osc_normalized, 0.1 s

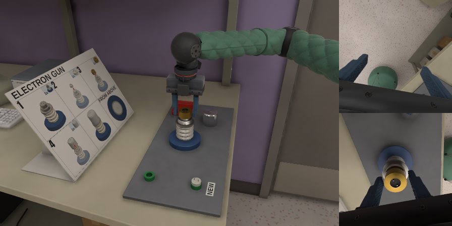R 525 -552 128, 0 0 -100, -94 35 0, 52. L 903 -25 314, 0 0 -100, 0 -100 0, 110. Camera 647 201 557, -8 -87 -49, -99 10 -2

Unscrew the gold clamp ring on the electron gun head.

[-0.002, 0.002, -0.005, 0.001, 0.006, -0.034, 0.05, 0.000, 0.000, 0.000, 0.000, 0.000, 0.000, -1.00]
